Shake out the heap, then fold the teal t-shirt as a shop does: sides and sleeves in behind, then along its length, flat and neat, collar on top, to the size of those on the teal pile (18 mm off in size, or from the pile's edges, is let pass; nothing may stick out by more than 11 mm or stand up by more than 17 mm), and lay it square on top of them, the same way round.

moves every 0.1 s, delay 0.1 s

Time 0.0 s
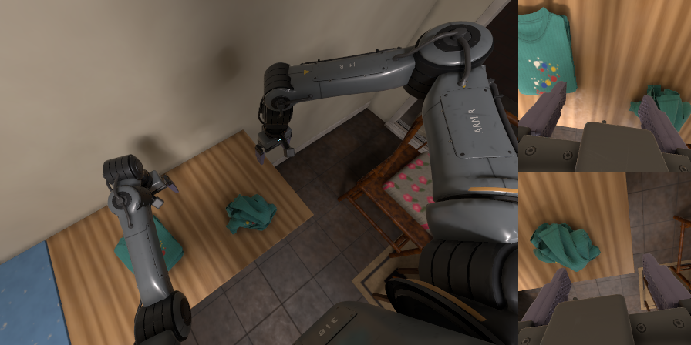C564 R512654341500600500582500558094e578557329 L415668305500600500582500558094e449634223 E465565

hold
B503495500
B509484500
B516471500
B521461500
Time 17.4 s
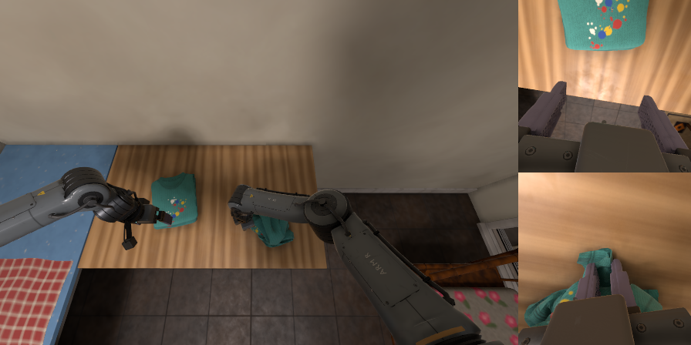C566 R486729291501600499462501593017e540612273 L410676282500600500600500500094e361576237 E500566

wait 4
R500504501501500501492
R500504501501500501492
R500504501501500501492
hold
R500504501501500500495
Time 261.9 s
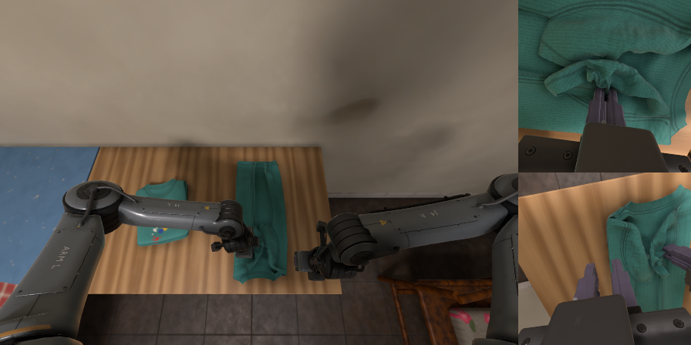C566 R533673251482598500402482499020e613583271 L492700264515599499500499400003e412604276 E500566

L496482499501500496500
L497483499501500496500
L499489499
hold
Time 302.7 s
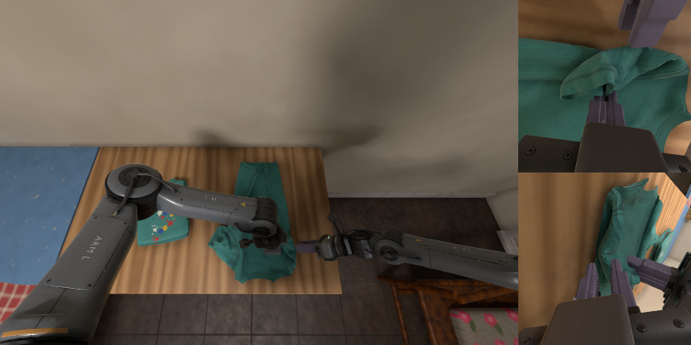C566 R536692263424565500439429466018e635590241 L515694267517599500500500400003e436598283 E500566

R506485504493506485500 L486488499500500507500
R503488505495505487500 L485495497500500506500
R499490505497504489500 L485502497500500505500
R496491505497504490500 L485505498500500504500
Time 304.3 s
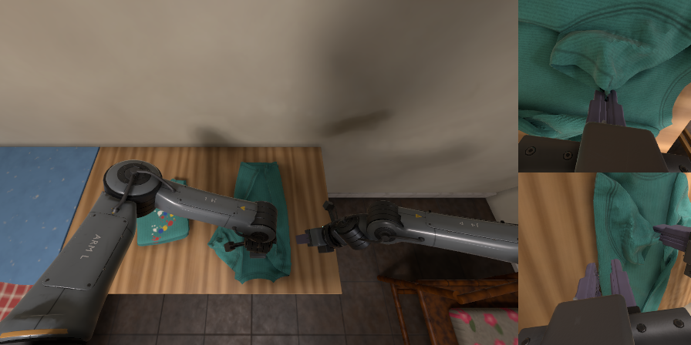C566 R536682268453588500412454486018e632583251 L497696264496600500500500400003e436597284 E500566

L491505498500500504500e508493503
R500500500 L492504498500501503500e506494502
L492504498499500503500e505494502
L495502500
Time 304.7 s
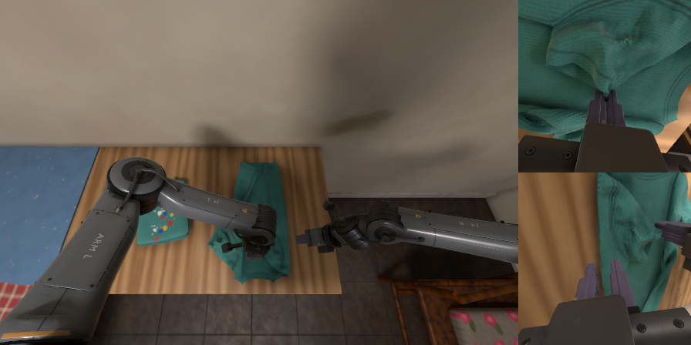C566 R536682268453588500412454486018e631583251 L493698263490600500500500400003e439594285 E500566

L499500501500500501500
hold
hold
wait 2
L496500499500500499500
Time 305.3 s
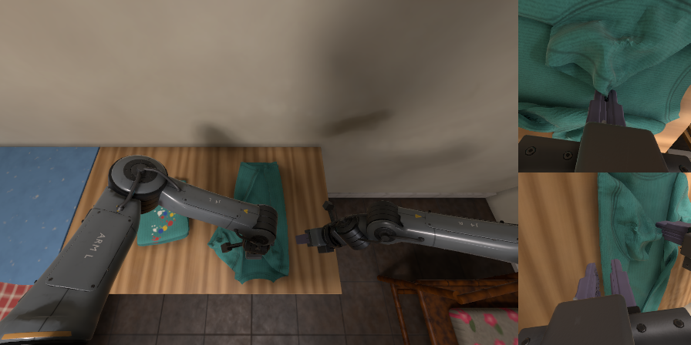C566 R536682268453588500412454486018e631583251 L493698264489599500500500400003e440594285 E500566

L493499499
L492499500500500499500
L493499500
L493499500500500499500
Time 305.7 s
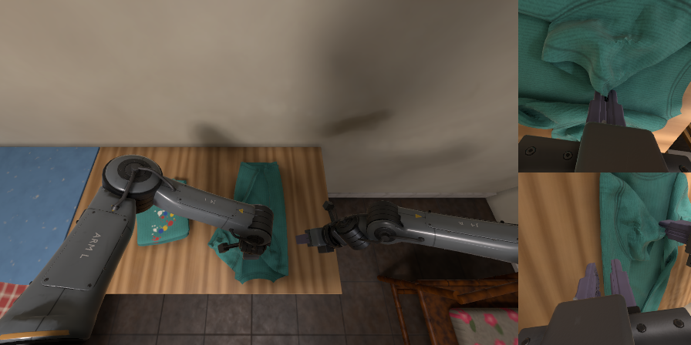C566 R536682268453588500412454486018e631583251 L490698263491600500500500400003e435594285 E500566

L493499500500500498500
L492499500
L493499500500500499500
L496499500
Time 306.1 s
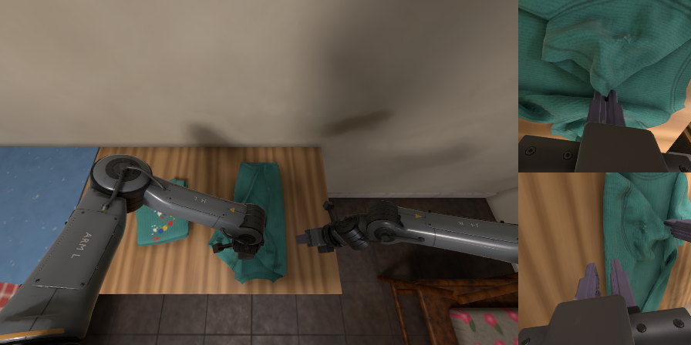C566 R536682268453588500413454486018e632583251 L487697263493600500500500400003e431593285 E500566

hold
L500500500
hold
hold
hold
L500500500500500500527
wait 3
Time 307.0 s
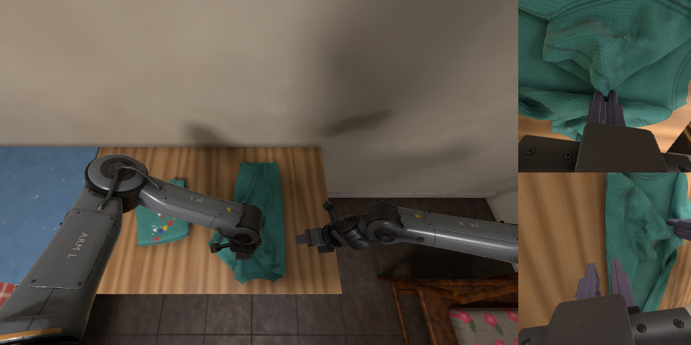C566 R536682268453588500412454486018e631583251 L486697263493600500500500400003e430593285 E500566

hold
hold
hold
hold
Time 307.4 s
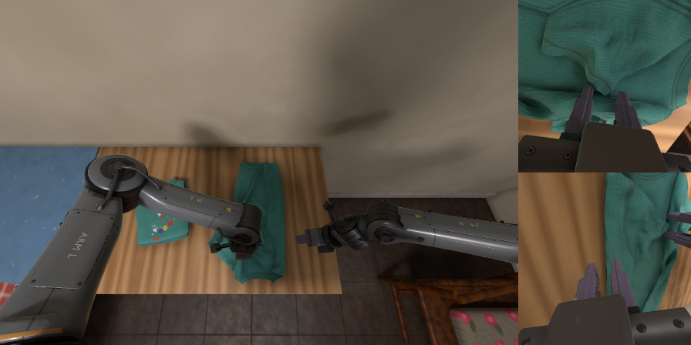C566 R536682268453588500412454486018e631583251 L486697263493600500500500400030e430593285 E500566

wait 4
L496486500500500496500
L493472502501499493500
L492474511500494494500
L497483518499488496500
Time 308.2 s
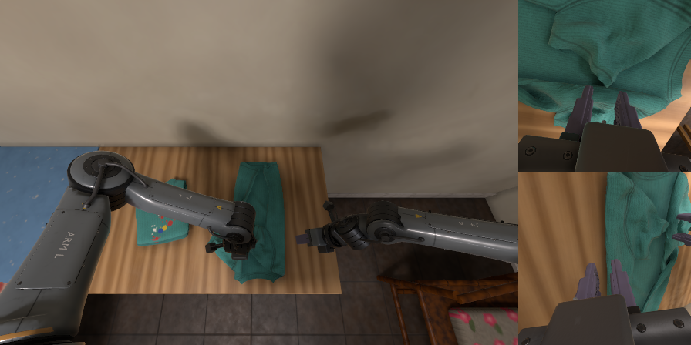C566 R536682268453588500413454486018e632583251 L484689264500600501502501400030e420587285 E500566

L498486521499486497500e485487499
L498486521499486498500
L497486521500486498500
L498487521500486497500
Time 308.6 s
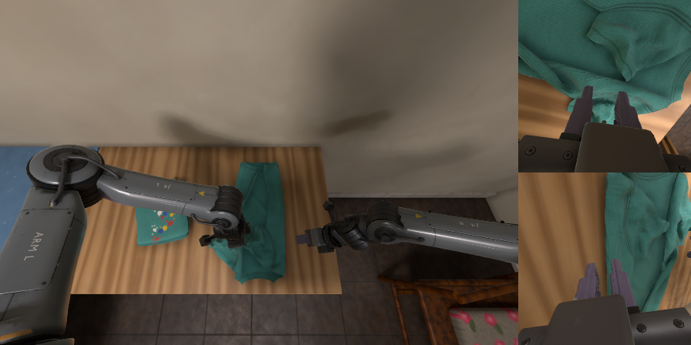C566 R536682268453588500413454486018e632583251 L483683273504600500523499403030e414582284 E500566

L498487522499486497500
L498487522499486497500
L500492523499485498500
L503497525499484499500
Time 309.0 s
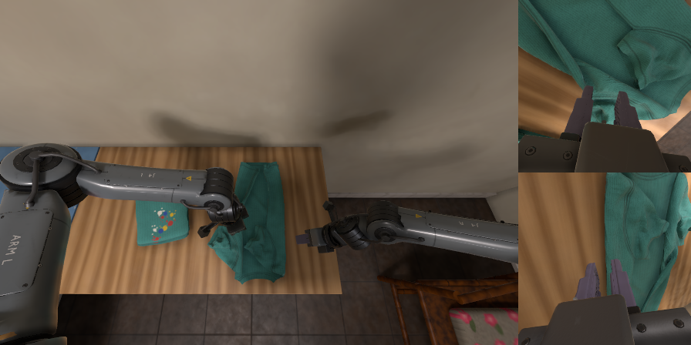C566 R536682268453588500413454486018e632583251 L482677283509600500544496410030e408580283 E500566

L505499526499483499500
L504499526499483498500e503499501
L503499526499484498500
L504499526499484499500
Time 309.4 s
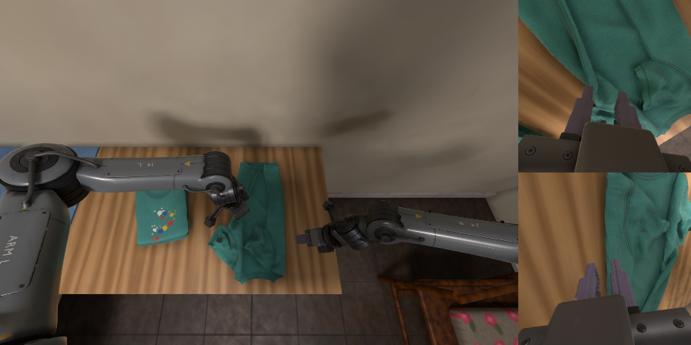C566 R536682268453588500412454486018e631583251 L484677295511599501565493425030e410580283 E500566

L504499526499483499500
L504499526499483499500
L503499526499483499500
L504499525499484498500
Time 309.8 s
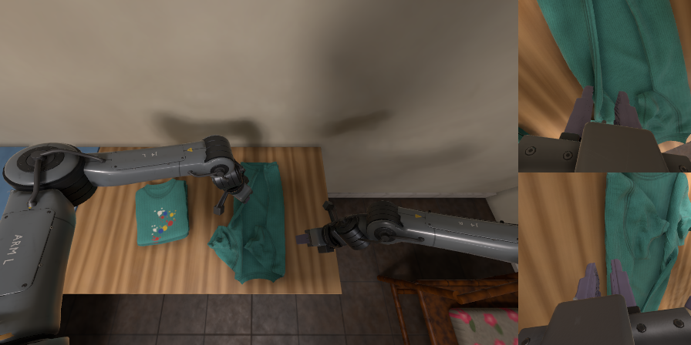C566 R536682268453588500412454486018e631583251 L485676307512599502583491444030e413581284 E500566

L504499526500484498500
L503499525500484499500
L502500515499490499500
L501500504e502497501
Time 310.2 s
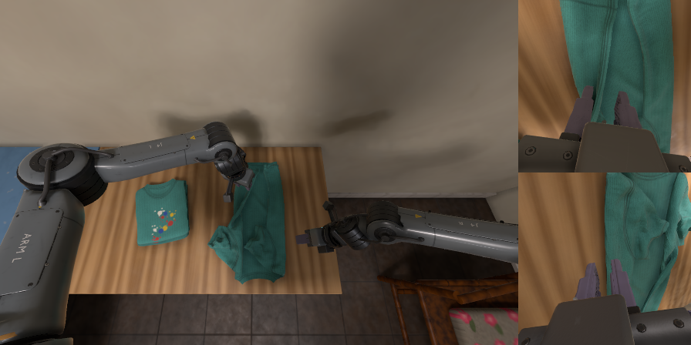C566 R536682268453588500412454486018e631583251 L487676318514599503593488466030e416583285 E500566

hold
hold
B501501500
B507508500
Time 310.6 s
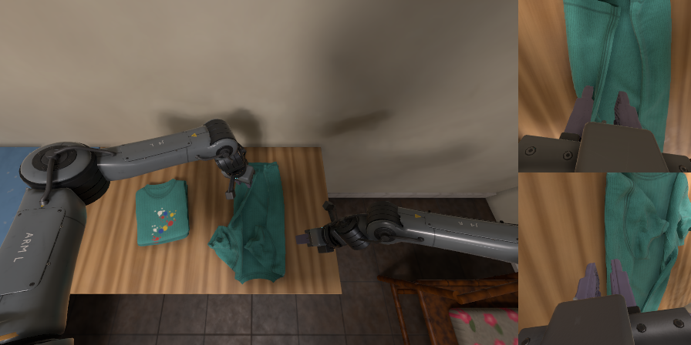C566 R536682268453588500412454486018e631583251 L487676318514599503593488467030e416582285 E500566

B516519500
B524527500
B525529500
B519523500
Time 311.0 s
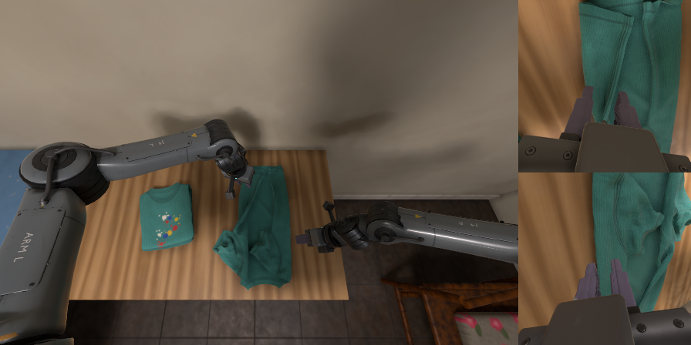C566 R536682268453588500413454486018e630583252 L487676318514599503593488466030e414582286 E500566

B509511500
hold
hold
hold
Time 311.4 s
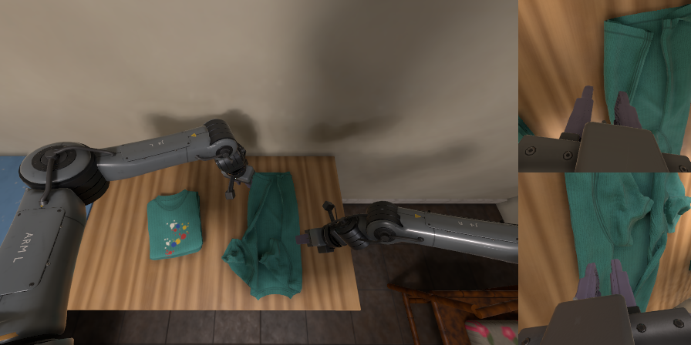C566 R536682268453588500412454486018e631583251 L487676318514599503593488466030e416582285 E500566

hold
hold
hold
R483499496500501496510
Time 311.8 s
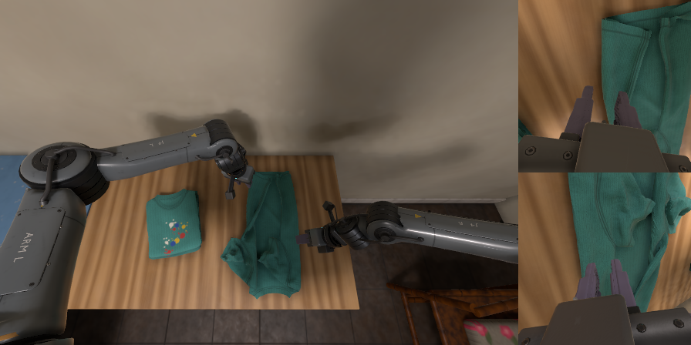C566 R536682268453588500412454486018e631583251 L487676318514599503593488466030e416582285 E500566

R466498492499502492500
R458497491499502491500
R459497490499502491500
R461497490499502491500e441506544
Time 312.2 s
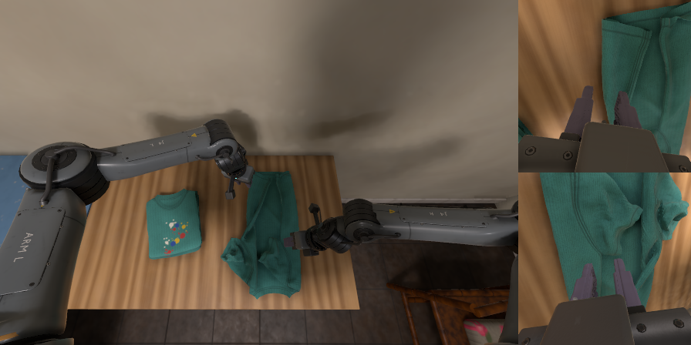C566 R522681264463593500408464489028e613588269 L487676318514599503593488466030e416582285 E500566

R461497490500502491500e434502541
R460497491500502491500
R460498491499502491500
R462503492499502491500
